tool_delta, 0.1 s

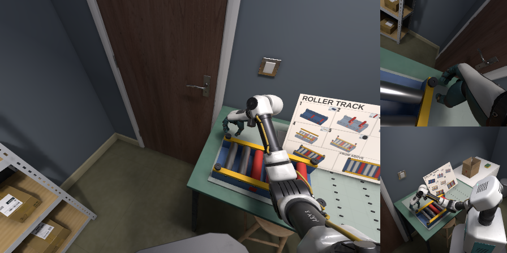R 197 557 523, -1 100 -1, -79 0 61, 33, tips 15 23 125, 24 71 125, 6 70 125, -10 40 66, -22 39 59. Base. Camera 653, 0 71 71, 100 0 0

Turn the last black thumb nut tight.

R521516501500499500499t500501500i499499500m500499500r500500500l500500500
